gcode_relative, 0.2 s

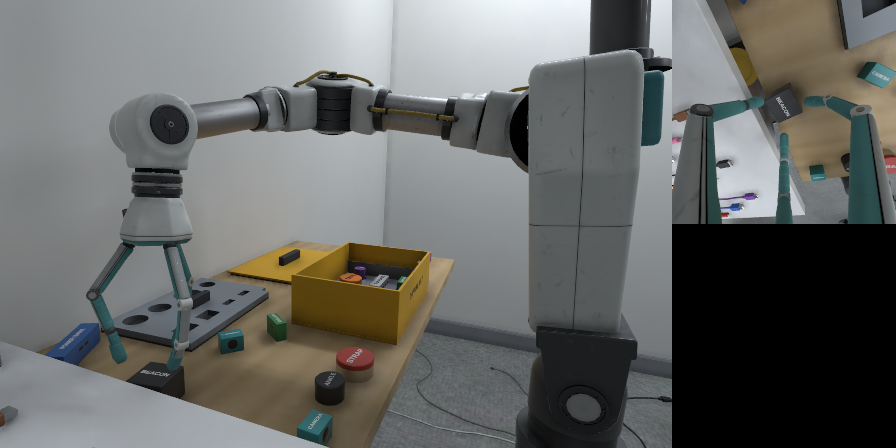R 499 190 73, -3 11 -99, -72 -69 -5, 70, tips 0 -41 200, 36 21 199, -36 21 199. Base. Camera 78 539 343, 42 -89 -19, -90 -43 2

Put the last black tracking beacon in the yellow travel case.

G91 G1 X-0.2 Y0.3 Z-1.3 A0.0 B0.0 C0.0 S70.8
